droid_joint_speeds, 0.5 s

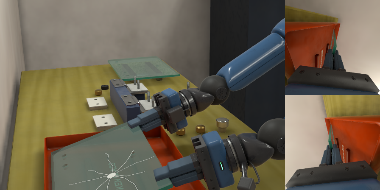R joints -9 17 46 3 10 -90, 696 -124 70, 95 14 -29, -29 0 -96, 8. L joints -6 16 48 -6 10 -82, 695 142 69, 95 -13 -29, 29 0 96, 8. Torso joints 845. Base. Camera 865 849 454, -18 -94 -30, -98 20 -3

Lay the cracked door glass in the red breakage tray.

[0.00, 0.04, -0.08, -0.04, 0.02, 0.04, 0.47, 0.01, 0.04, -0.08, -0.09, 0.03, 0.09, 0.49, 0.000, 0.000, 0.000, 0.000]
